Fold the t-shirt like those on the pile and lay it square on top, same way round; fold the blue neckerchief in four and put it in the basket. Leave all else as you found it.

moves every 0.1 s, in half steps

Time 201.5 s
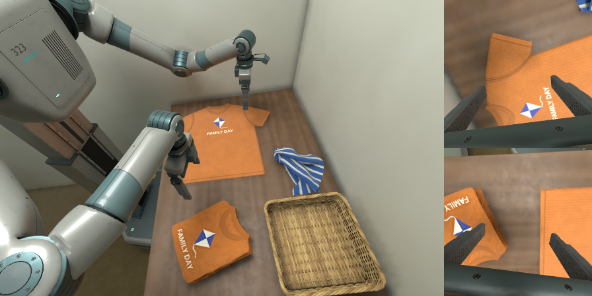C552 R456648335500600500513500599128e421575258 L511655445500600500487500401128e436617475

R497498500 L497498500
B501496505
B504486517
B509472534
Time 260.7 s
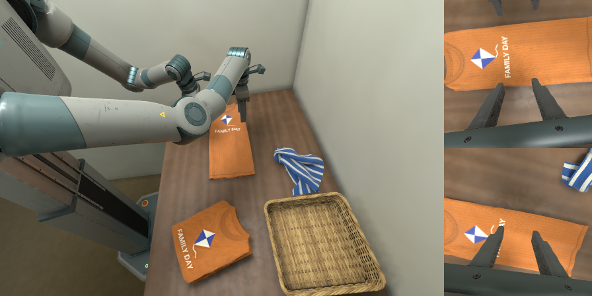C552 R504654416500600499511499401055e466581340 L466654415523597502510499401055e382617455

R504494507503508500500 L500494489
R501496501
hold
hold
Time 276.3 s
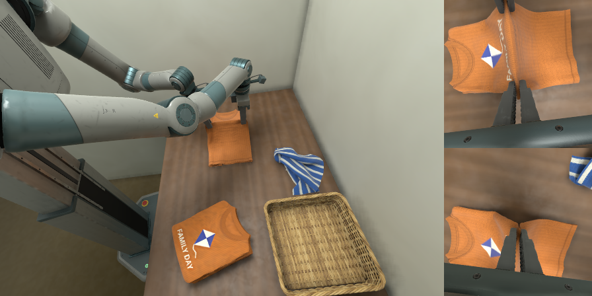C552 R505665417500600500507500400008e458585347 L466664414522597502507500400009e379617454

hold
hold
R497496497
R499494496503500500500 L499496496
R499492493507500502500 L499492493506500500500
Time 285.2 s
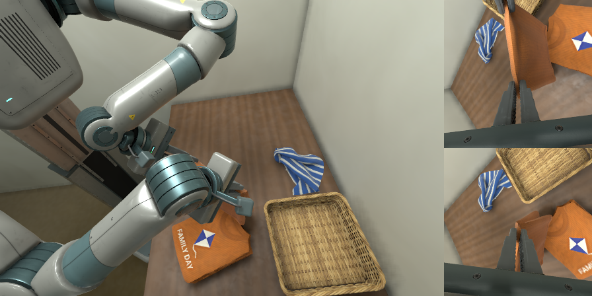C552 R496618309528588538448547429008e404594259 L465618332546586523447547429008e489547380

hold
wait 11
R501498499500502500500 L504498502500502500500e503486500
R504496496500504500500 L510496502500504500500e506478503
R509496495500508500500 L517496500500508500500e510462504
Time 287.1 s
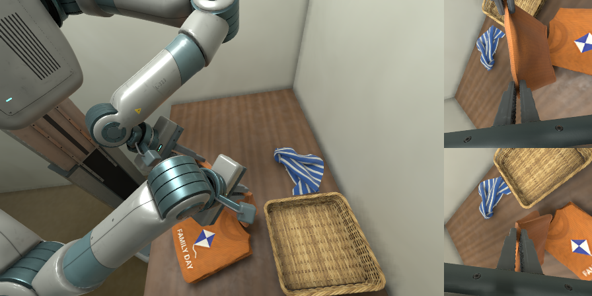C552 R499618307531588536443548433008e404594260 L470617332548586521442548434008e491539381

R522494485500516500500 L538494500500516500500e512436513
R523492484499518499500 L540494498500516500500e511430512
R523492484500518497500 L541494500500518500500e509446519
R523494484500520497500 L542492498501518499500e511464526
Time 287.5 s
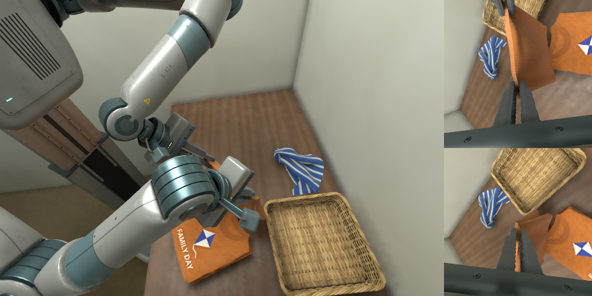C552 R504617304536588533436548441008e406593260 L479617332550585515435548441008e493528383

R525494482501520499500 L544492500501520499500e512474533
R525494482501520499500 L545492498500520497500
R525492482501518499500 L545494498499520499500
R525492482500518500500 L544492500500518500500e512498544
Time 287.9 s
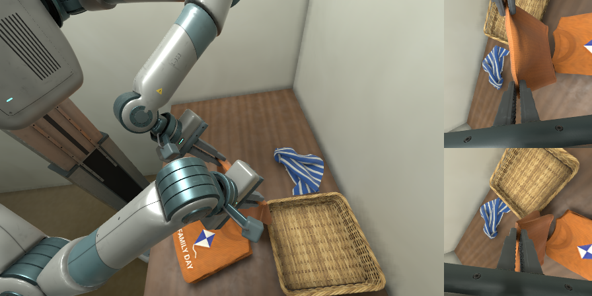C552 R509616301540587529430549449008e407593261 L487616331552585509429549449008e494524388

R523492484500518500500 L542494498501518499500e510502540
R523494484499518499500 L541494500501518499500
R522492485500518497500 L538494500500516497500
R520492484500516497500 L537492498500516497500
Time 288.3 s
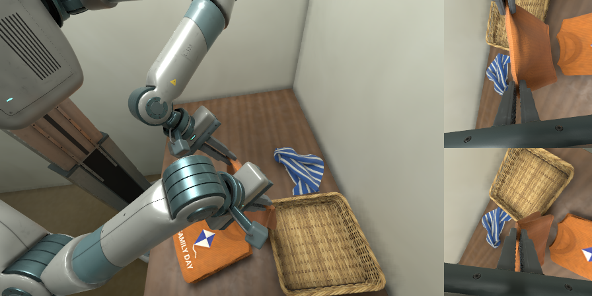C552 R513615298543587525425549456008e409592262 L494615331553585505425550456008e496523394

R517492486501516499500 L533494499499514499500
R516494488500514500500 L530494499500512500500
R513496490500512500500 L524496499500512500500
R510496493500508500500 L518496499
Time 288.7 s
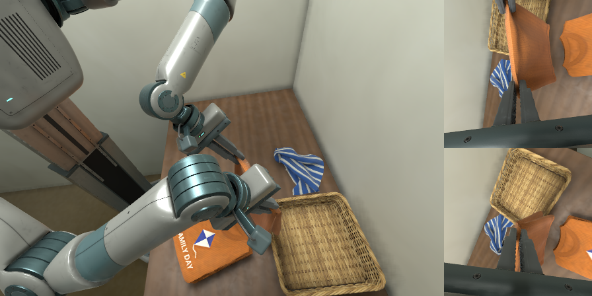C552 R516615296545587521422550463008e410591263 L500614331553585501422550462008e497522399

R506496494501506499500 L513496499500508500500
R503496497 L507496499
hold
hold
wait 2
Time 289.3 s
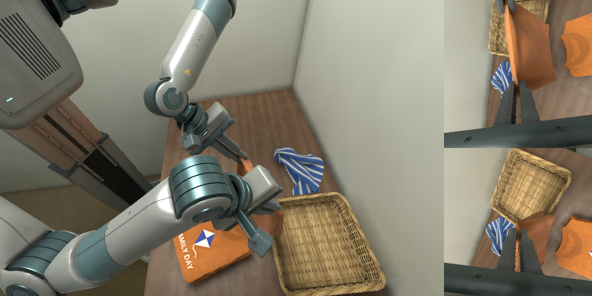C552 R517615295546586521421550464008e410591263 L501614330553585499421550464008e497521401

hold
L496498501
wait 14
R493502498 L493502498
R489508497 L489508497
R483516494 L483516494
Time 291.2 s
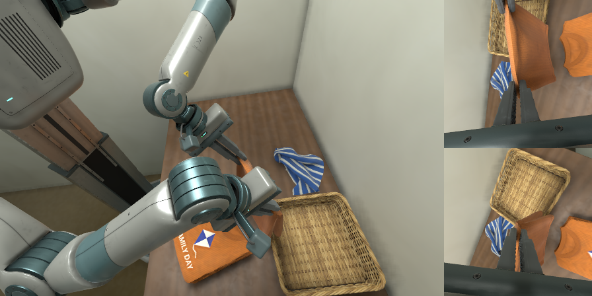C552 R516616295546586521421550464008e410592263 L500615330553585499421550464008e497522400

R480522491 L479522492
R476526489 L475528491
R473528489 L472530491e494522470
R471528489 L471530489
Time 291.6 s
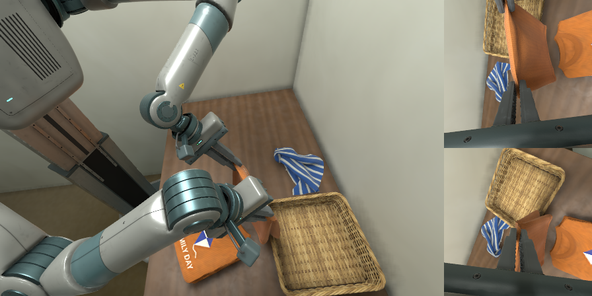C552 R513621293546586521421550464008e406595262 L496620328553585499421550464008e496525397

R469528488 L469528488
R469530488 L469528488
R469528488 L469528488
R469530488 L469530488
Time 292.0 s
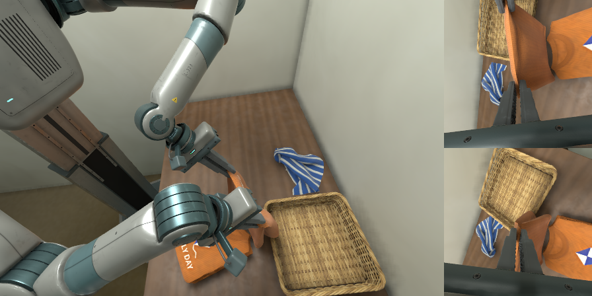C552 R508626291546586521421550464008e400599260 L491625326553585499421550464008e495530391

R469528488 L469530488
R468530486 L468530486
R464530485 L465530486
R464530485 L462530486
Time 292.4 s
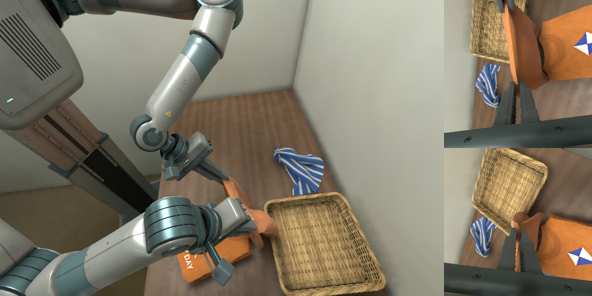C552 R502631288546586521421550464008e394602258 L486631324553585499421550464008e493535387

R462530486 L462530486
R464530485 L464530485
R464530488 L464530485
R465530486 L465530486e482528467
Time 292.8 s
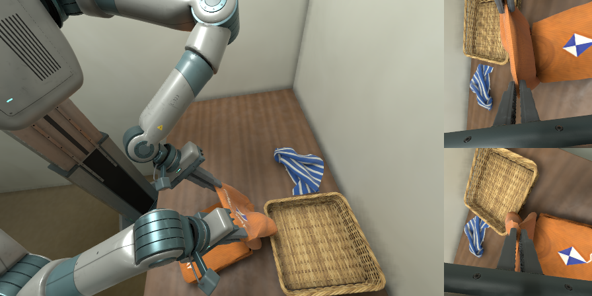C552 R496637285546586521421550464008e387605256 L480637321553585499421550464008e491541381

R465530486 L465530486e482524467
R465530486499500501500 L465530486
R464530485 L462530486
R464530485 L462530486
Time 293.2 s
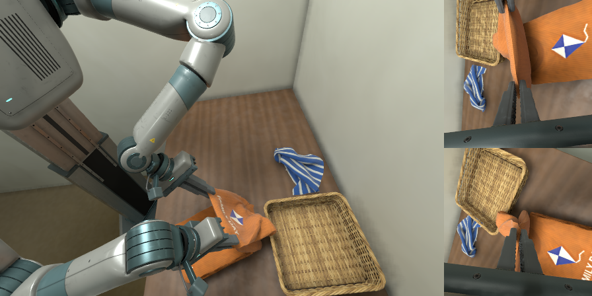C552 R490643283545587521421550464008e380607254 L474642318554584499421550464008e488546376

R464530485 L464530485
R464530485 L464530485499500501500
R462530486 L465530486
R464530488499500501500 L462530486
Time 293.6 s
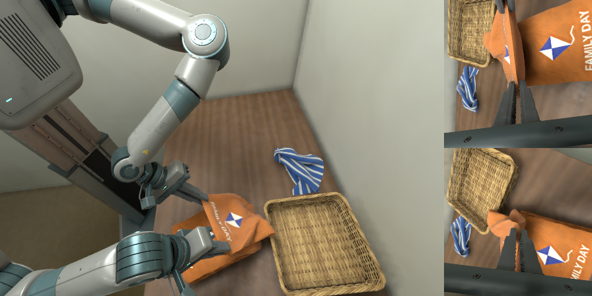C552 R484648280545587521421550464008e373609253 L468648315553585499421549464008e484552371

R465528486 L464528488
R465528486 L462528486499500501500
R464526485 L464526485
R462528486500500503500 L462528486
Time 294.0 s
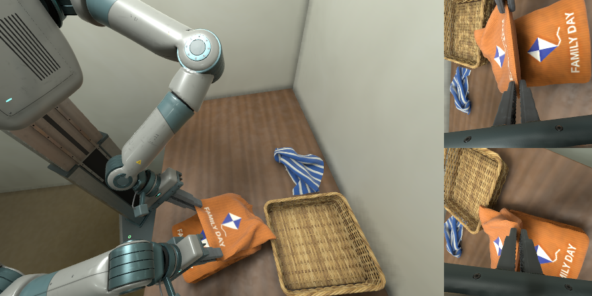C552 R478653277545587520421549464008e366610251 L462653312553585499421549464008e480557367

R462526486 L462526486e475524474
R461528488 L462526486500500503500e475522474
R461526485 L461526485
R461526485 L461526485
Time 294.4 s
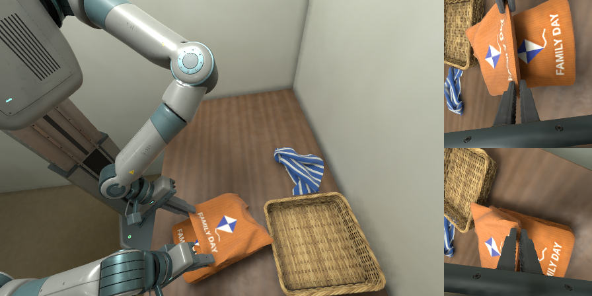C552 R471658274544588520420548464008e359611250 L455658309552586499420548464008e476562363

R461526485499502501500 L459526486499502501500
R461524485 L461526485
R462524486499500501500 L462524486
R466520488 L465522486499500501500
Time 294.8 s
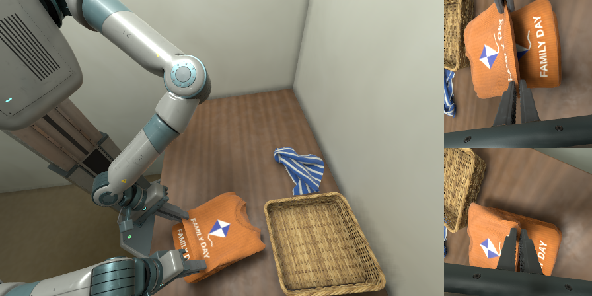C552 R465663271543588519420547464008e352611248 L449663307551586498420547464008e471567359

R466520488 L469518488
R471516489 L469516488
R471516489 L471516489
R471514489 L471514489
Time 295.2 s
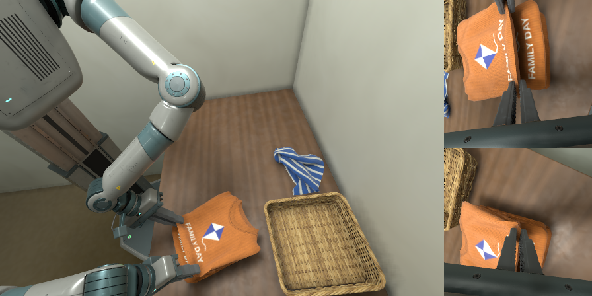C552 R460666269543588520420547464008e347611247 L444666304551586498420547463008e466570357

R472512488 L472514491
R475512491 L472512491
R476510492 L476510492e480522497
R482508495 L480508494e483524502
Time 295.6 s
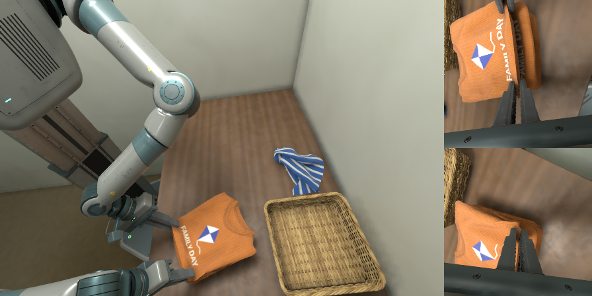C552 R456669267543588520420547463008e342611246 L439668302551586498420547463008e462573354

R485506495 L486506497e487526507
Le491518505
hold
hold
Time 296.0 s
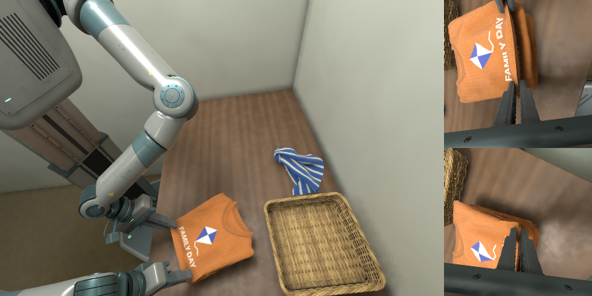C552 R454669266543588520420547464008e340610246 L438669302551586498420547464008e461577355

hold
L499498501
hold
L500498503
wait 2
R496498501 L497500503
R494498500 L496500501
R492500500 L492500500
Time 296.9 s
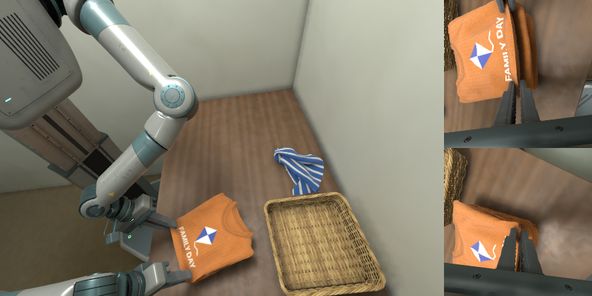C552 R454669266543588520420547464008e340610246 L438669302551586498420547463008e461577356

R490500498 L490500498
R490500498 L490500498
R493500498 L492500500
R494500500
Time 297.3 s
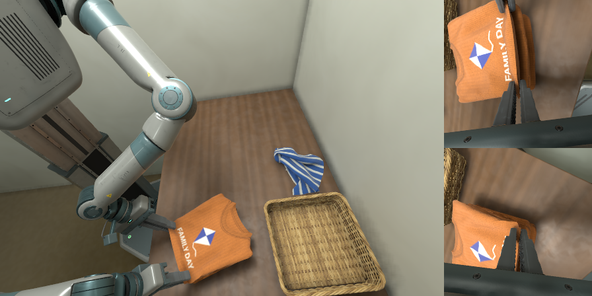C552 R453670266543588520420547464008e339610246 L436669301551586498420547463008e460578355

hold
hold
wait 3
R496500501499500501505 L496502501500500500505
R494502500499500501519 L493504498500500500518
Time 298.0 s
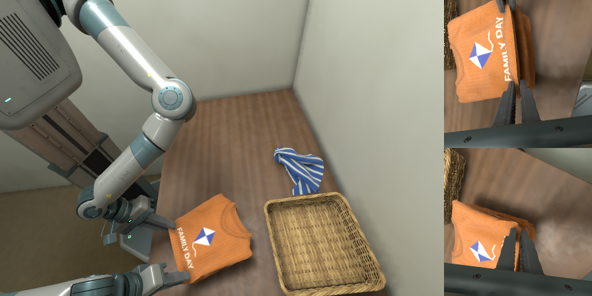C552 R452670265543588520420547464013e338610245 L436669301551586498420547464014e459578355

R490504498 L489504497
R487504498500500500513 L487504495500500500514
R485502495 L486502497
R485500495 L486500497
